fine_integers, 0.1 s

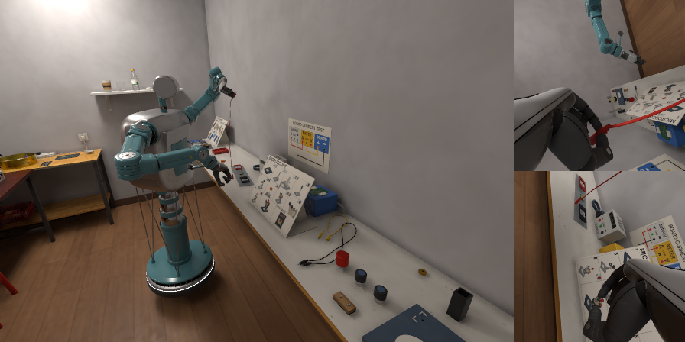R 476 -229 204, 33 -10 -94, 30 96 0, 8, tips 17 30 107, 18 63 108, 6 44 74. L 438 161 590, 79 0 -61, 0 100 -1, 1, tips 17 -35 106, 18 -56 108, 6 -45 63. Base. Camera 847 -1283 698, -19 91 -36, 98 19 -4
47595,-22943,20380,4194,27661,-702,843,1749,3014,10682,1802,6345,10819,614,4368,7424,43779,16094,59009,-50,22263,-63,103,1724,-3476,10642,1848,-5629,10815,646,-4528,6330,0,0,0

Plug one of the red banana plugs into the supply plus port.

47630,-22920,20363,4192,27665,-706,776,1736,3006,10616,1797,6359,10825,605,4380,7363,47485,16824,58655,-18,21020,-22,0,1725,-3867,10459,1890,-5219,10596,646,-4530,6259,4,-18,0
